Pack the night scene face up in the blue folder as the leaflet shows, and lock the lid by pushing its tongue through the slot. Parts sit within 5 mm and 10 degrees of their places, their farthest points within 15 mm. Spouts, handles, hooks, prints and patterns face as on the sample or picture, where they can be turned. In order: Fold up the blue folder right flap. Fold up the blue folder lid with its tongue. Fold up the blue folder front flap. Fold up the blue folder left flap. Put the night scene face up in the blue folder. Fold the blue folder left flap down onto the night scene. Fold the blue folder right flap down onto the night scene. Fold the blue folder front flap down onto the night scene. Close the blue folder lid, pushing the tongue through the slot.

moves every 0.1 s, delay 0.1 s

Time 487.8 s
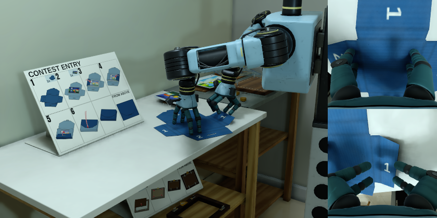C518 R557648680482598490587521545040t519472612i519529613m481529613r481472612e610564740 L520652656499600500453500589112t519566631i519434630m481433631r481567631e511575583

R482492490i500498498m500498498 Lr500498501
R482495490m500499499 Lm500506503
R486498492i500500501 Lt499499501
R493499496i500501501m500502502
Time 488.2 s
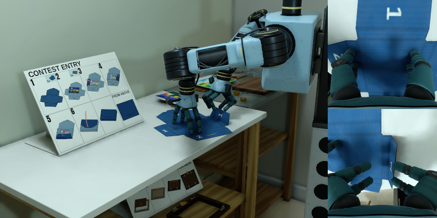C518 R552645677482598490587520546038t519472612i519527611m481525610r481472612e604563739 L520652656500600500453500589112t519566631i519434631m481433631r481567631e511575583

R507495503 Li500505503r500497501
R520493510m500503503e525494506 Lm500506502
R530502515 Lt500498500
R533515517
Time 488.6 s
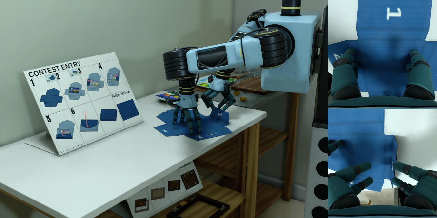C518 R552643678482598490587521545039t519472612i519528612m481527611r481472612e606562740 L520652656500600500453500588112t518566631i519434631m481434631r481566631e511575583

R525528512
R512533506
R494527496 Li500506501
R481516490
